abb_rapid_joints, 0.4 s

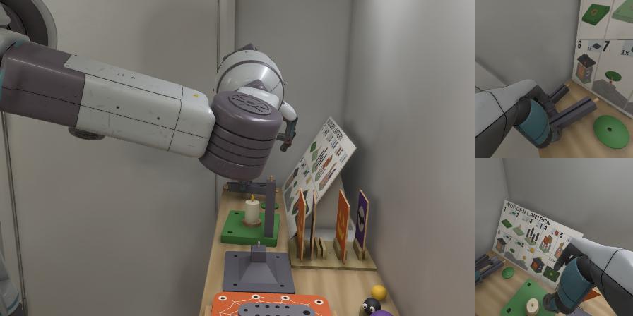R joints 81 7 -77 94 44 -85 91, 653 266 1094, -11 29 -95, 99 -6 -13, 38, tips 21 18 153, 22 98 154, 9 54 93. L joints 28 53 -25 93 20 -85 85, 646 572 870, 3 -4 -100, -41 -91 2, 20, tips 21 -36 153, 29 -76 154, 6 -77 154. Torso joints 561. Base. Camera 335 -972 1414, 17 95 -27, 98 -17 2
T_ROB_R: MoveAbsJ [81.5,7.5,-77.4,93.7,44.5,-84.6,91.4], vmax, fine, tool0;
T_ROB_R: g_MoveTo 37.8;
T_ROB_R: Set_thumb [21.0,17.6,152.6];
T_ROB_R: Set_index [21.7,97.7,154.3];
T_ROB_R: Set_middle [8.9,53.9,92.6];
T_ROB_L: MoveAbsJ [28.2,53.5,-24.9,93.5,20.4,-84.8,85.4], vmax, fine, tool0;
T_ROB_L: g_MoveTo 19.9;
T_ROB_L: Set_thumb [21.2,-36.1,152.8];
T_ROB_L: Set_index [29.2,-76.2,154.4];
T_ROB_L: Set_middle [5.7,-76.8,153.9];
Set_torso [561.4];
Set_base [0.0,0.0,0.0];

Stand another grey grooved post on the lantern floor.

T_ROB_R: MoveAbsJ [79.2,4.4,-71.7,84.3,56.7,-71.2,77.5], vmax, fine, tool0;
T_ROB_R: g_MoveTo 38.4;
T_ROB_R: Set_thumb [20.9,17.5,152.5];
T_ROB_R: Set_index [21.7,98.0,154.3];
T_ROB_R: Set_middle [8.9,53.9,92.7];
T_ROB_L: MoveAbsJ [18.9,60.7,-15.6,101.0,34.3,-70.7,82.8], vmax, fine, tool0;
T_ROB_L: g_MoveTo 5.3;
T_ROB_L: Set_thumb [23.5,-58.7,146.2];
T_ROB_L: Set_index [29.0,-61.3,149.1];
T_ROB_L: Set_middle [5.8,-69.8,150.8];
